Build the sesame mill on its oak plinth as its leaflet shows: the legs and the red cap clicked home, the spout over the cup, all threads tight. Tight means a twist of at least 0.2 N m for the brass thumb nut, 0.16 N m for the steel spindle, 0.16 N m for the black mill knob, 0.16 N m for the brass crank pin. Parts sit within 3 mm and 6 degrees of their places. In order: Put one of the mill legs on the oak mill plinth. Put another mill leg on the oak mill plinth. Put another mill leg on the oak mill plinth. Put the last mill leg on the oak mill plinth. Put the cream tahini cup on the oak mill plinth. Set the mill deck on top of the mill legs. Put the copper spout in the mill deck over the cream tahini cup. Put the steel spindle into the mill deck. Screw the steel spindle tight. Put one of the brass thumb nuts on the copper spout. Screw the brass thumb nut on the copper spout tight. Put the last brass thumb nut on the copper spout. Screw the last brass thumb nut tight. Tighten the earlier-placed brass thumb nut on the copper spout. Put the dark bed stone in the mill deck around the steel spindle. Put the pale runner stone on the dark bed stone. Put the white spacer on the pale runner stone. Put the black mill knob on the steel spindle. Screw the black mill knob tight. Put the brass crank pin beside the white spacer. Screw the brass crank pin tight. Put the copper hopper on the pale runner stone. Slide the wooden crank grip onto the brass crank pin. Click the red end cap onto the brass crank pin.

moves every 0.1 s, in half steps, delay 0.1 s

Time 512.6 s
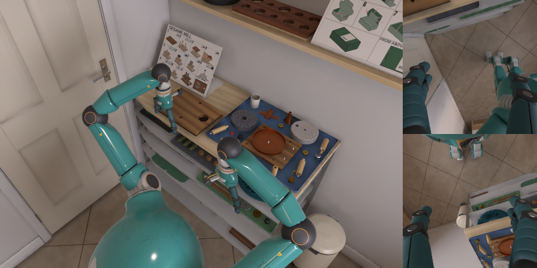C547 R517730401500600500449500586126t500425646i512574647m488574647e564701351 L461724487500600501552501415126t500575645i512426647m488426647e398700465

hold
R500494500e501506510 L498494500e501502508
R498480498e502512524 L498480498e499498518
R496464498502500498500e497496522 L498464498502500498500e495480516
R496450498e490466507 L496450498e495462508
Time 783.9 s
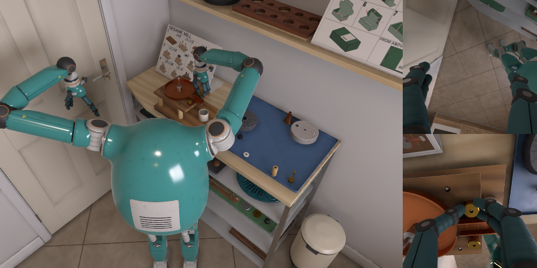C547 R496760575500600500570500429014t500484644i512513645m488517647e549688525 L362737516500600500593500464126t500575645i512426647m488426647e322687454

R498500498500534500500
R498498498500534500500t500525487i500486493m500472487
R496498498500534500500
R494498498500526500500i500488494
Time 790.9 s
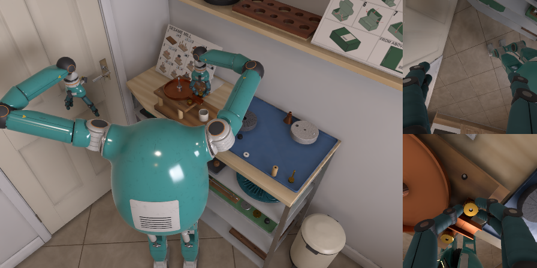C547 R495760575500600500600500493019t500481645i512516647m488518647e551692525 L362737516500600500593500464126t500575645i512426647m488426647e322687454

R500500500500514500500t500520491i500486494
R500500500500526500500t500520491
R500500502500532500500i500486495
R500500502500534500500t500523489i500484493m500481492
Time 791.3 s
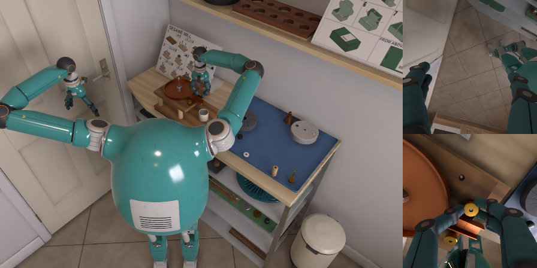C547 R495760575500600500598500480015t500483645i512515646m488517646e551692525 L362737516500600500593500464126t500575645i512426647m488426647e322687453

R500498500500534500500t500525487i500482492m500479491
R500498500500532500500t500522489i500486494m500481492
R498498500500532500500t500525488i500485494m500478491e496488498
R498498498500532500500t500526486i500484493m500476490
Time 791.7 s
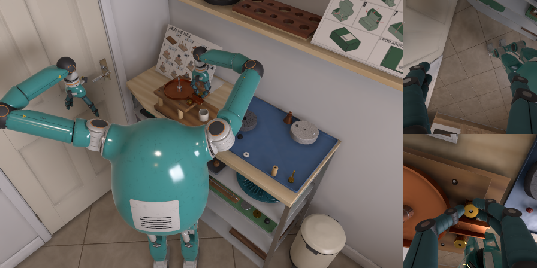C547 R496760575500600500590500457014t500484644i512513645m488518646e551691525 L362737517500600500593500464126t500575645i512426647m488426647e322687454

R498498498500524500500
R498498496500516500500m500474488
R496498494500512500500i500487494
R496498494500512500500
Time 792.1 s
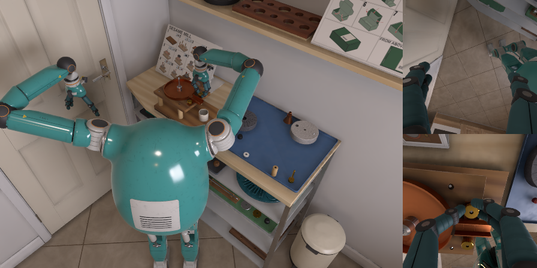C547 R496760576501600500582500443012t500485644i512510644m488518647e550690525 L362737517500600500593500464126t500575645i512426647m488426647e322687454

R496500494500510500500i500489495m500473488
R496498494500512502500
R496498494500520502500
R496500494500526500500
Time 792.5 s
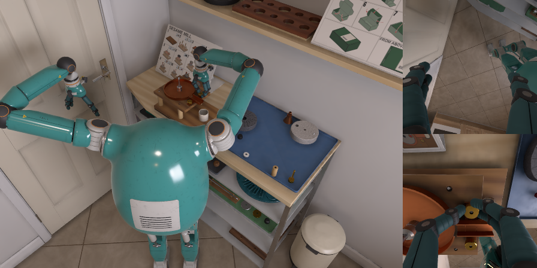C547 R496760576500600501576500435012t500485644i512509644m488519647e550689525 L362737517500600500593500464126t500575645i512426647m488426647e322687453

R494498494500522500500i500491496m500472487
R494498494500516500500
R494498494500512502500
R494498494500512502500i500493497
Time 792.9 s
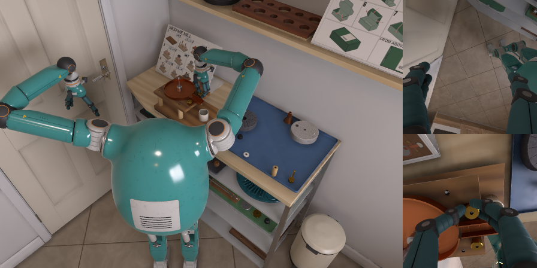C547 R496760576501600501566500425011t500485644i512507644m488519647e550689525 L362737517500600500593500464126t500575645i512426647m488426647e322687454

R494500494500512500500
R494500494500512500500
R492498495498512502500i500495498m500470486
R492498495498512502500
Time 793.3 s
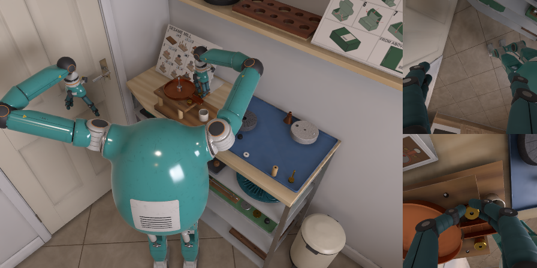C547 R497760576501600501560500420010t500485644i512506643m488520647e550689525 L362737517500600500593500464126t500575645i512426647m488426647e322687453

R492500495500510500500i500497498
R492500495500510500500i500499499m500469485
R490498495500510502500
R490498495500512502500
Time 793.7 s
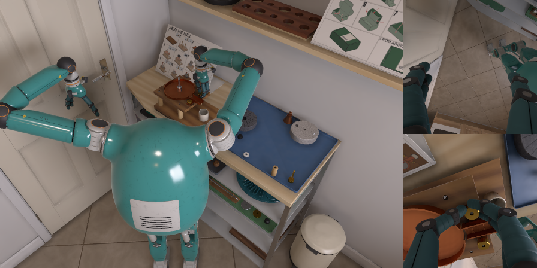C547 R497760576501600500553500415009t500486643i512504642m488520647e550688525 L362737517500600500593500464126t500575645i512426647m488426647e322687453

R492498495500520502500t500523488i500501501m500468485
R492500495500528502500
R492498495500532500500
R492498495500530500500
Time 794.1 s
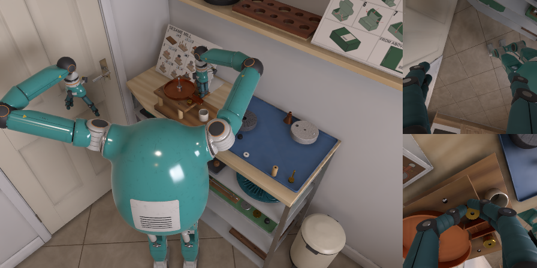C547 R497760576500600500538500408008t500487643i512503643m488521647e550688525 L362737517500600500593500464126t500575645i512426647m488426647e322687454

R492498495500520500500i500503501m500467484
hold
hold
R498500498500500500500
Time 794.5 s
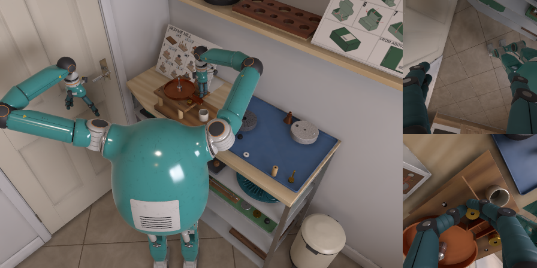C547 R497760576501600500527500404008t500487643i512503642m488521647e549688525 L362737517500600500593500464126t500575645i512426647m488426647e322687454

Ri500505502m500466483
hold
hold
R500500500500500500500
hold
